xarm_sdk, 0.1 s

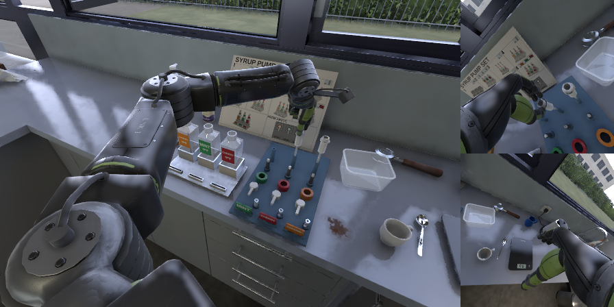R 585 -108 372, 0 0 -100, 100 0 0, 96, tips 15 -12 123, 21 106 124, 4 106 125, -13 107 122, -28 104 102. L 632 349 177, 0 0 -100, -94 -35 0, 20, tips 15 -29 124, 24 -64 125, 6 -64 125, -10 -40 66, -21 -39 59. Base. Head 48 41. Camera 81 65 578, 50 56 -66, 74 -67 0
right.set_servo_cartesian([585.0, -107.5, 371.5, -179.8, 0.1, 90.0])
right.set_gripper_position(850)
right.move_thumb(15.0, -12.0, 123.1)
right.move_index(21.1, 105.6, 124.2)
right.move_middle(4.0, 106.3, 125.3)
right.move_ring(-12.5, 106.7, 121.6)
right.move_little(-28.1, 104.4, 102.2)
left.set_servo_cartesian([631.6, 348.8, 177.4, -179.8, 0.2, -69.4])
left.set_gripper_position(180)
left.move_thumb(15.2, -28.5, 124.0)
left.move_index(23.7, -63.9, 125.5)
left.move_middle(6.1, -63.9, 125.2)
left.move_ring(-9.8, -39.9, 66.1)
left.move_little(-20.9, -39.4, 59.4)
base.move(0.0, 0.0, 0.0)
head.move(48.1, 40.8)

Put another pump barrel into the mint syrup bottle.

right.set_servo_cartesian([584.9, -107.8, 371.6, -179.9, 0.0, 90.0])
left.set_servo_cartesian([630.9, 348.3, 174.0, -179.8, 0.3, -69.5])
left.set_gripper_position(120)
left.move_thumb(15.1, -31.4, 124.0)
left.move_index(23.7, -59.0, 125.5)
left.move_middle(6.1, -59.0, 125.2)
left.move_little(-20.7, -39.4, 59.6)
